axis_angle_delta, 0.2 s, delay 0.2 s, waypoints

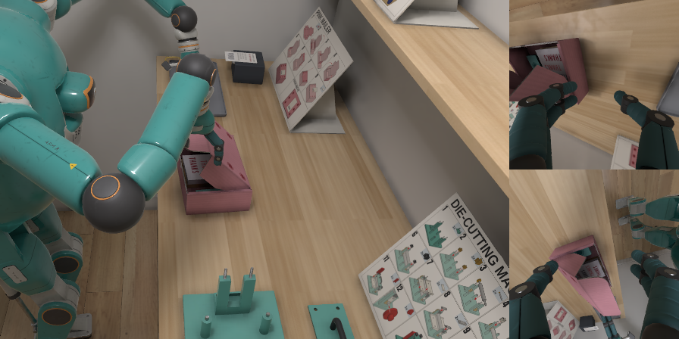R 402 -188 1042, 1 21 -98, -97 25 4, 108, tips 0 -63 146, 12 62 147, -12 62 146. L 462 185 947, 17 -41 -89, 13 91 -39, 54, tips 0 38 146, 12 -32 147, -12 -33 147. Base. Camera 292 -1074 1723, 22 75 -62, 97 -18 13

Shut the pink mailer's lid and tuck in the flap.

right position: 0.8 1.5 0.3; rotation: -0.55 0.01 0.83 9.0; gripper: 10.7; thumb: 0.0 0.0 0.0; index: 0.0 -0.1 0.0; middle: 0.0 0.0 0.0
left position: 3.5 -0.1 -1.4; rotation: -0.15 0.62 0.77 4.6; gripper: 4.5; thumb: 0.0 -0.5 0.0; index: 0.0 0.1 0.0; middle: 0.0 0.1 0.0
base: -0.1 0.0 0.0
